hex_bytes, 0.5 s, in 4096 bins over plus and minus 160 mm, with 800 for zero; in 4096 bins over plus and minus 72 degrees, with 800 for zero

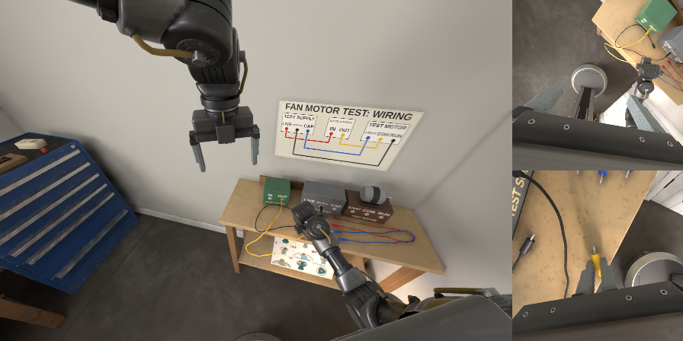R 232 750 415, 24 96 11, 41 0 -91, 11. L -64 246 317, 0 100 0, 98 0 22, 110. Camera 771, 0 65 76, 100 0 0

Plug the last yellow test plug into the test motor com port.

C7698A64C84B8056BCFFF800800800800800800000
